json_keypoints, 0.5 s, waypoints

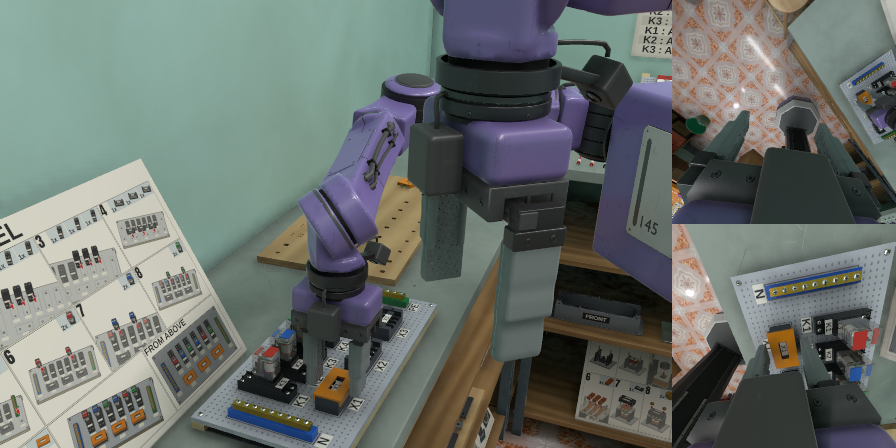R 541 -66 53, 0 0 -100, 76 -65 0, 45. L 542 249 331, 0 0 -100, 0 -100 0, 94. Camera 743 604 549, -26 -88 -39, -96 29 1
{"right": {"points": [540.6, -66.2, 172.6, 515.9, -45.1, 52.5, 565.8, -87.3, 52.6]}, "left": {"points": [542.2, 249.1, 450.5, 542.2, 192.1, 330.5, 542.3, 306.1, 330.5]}}

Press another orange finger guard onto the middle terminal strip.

{"right": {"points": [540.6, -67.2, 199.5, 515.5, -46.3, 79.5, 565.0, -88.8, 79.5]}, "left": {"points": [541.4, 248.6, 450.6, 541.4, 191.6, 330.6, 541.5, 305.6, 330.6]}}
